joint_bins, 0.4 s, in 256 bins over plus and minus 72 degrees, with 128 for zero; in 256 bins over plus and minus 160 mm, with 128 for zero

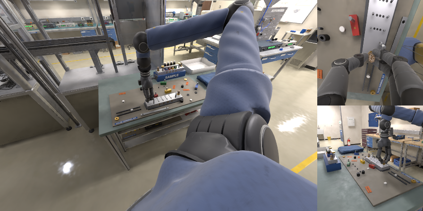R joints -43 114 41 126 -77 11 -17, 568 -460 84, 0 0 -100, -94 33 0, 7, tips 0 -15 176, 15 14 178, -15 15 178. Torso joints 596. Base. Head -48 44. Camera 109 -69 586, 48 -53 -70, -74 -67 0

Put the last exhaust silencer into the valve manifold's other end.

130 130 121 128 133 127 128 0 128 128 128 128 128 128 128 128 128 128 128 128 128 128 128
